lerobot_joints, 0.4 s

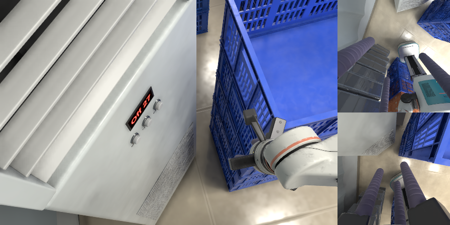R joints 160 14 25 93 -13 -79 40, 633 -197 1271, 23 -14 -96, 19 -96 19, 48. L joints 158 16 23 71 15 -115 54, 613 241 1383, 0 0 -100, 0 -100 0, 116. Torso joints 792. Camera 660 15 2007, 25 -26 -93, -85 -52 -8
{"right_j1.pos": 160.2, "right_j2.pos": 14.0, "right_j3.pos": 24.5, "right_j4.pos": 93.2, "right_j5.pos": -13.3, "right_j6.pos": -78.8, "right_j7.pos": 40.2, "right_grip.pos": 41, "left_j1.pos": 158.2, "left_j2.pos": 16.4, "left_j3.pos": 23.5, "left_j4.pos": 70.9, "left_j5.pos": 15.1, "left_j6.pos": -114.7, "left_j7.pos": 53.6, "left_grip.pos": 100, "t1.pos": 792.3}

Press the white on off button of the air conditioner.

{"right_j1.pos": 161.6, "right_j2.pos": 10.0, "right_j3.pos": 27.1, "right_j4.pos": 97.6, "right_j5.pos": -29.3, "right_j6.pos": -66.0, "right_j7.pos": 37.1, "right_grip.pos": 0, "left_j1.pos": 158.2, "left_j2.pos": 16.4, "left_j3.pos": 23.5, "left_j4.pos": 70.9, "left_j5.pos": 15.1, "left_j6.pos": -114.7, "left_j7.pos": 53.6, "left_grip.pos": 100, "t1.pos": 792.2}
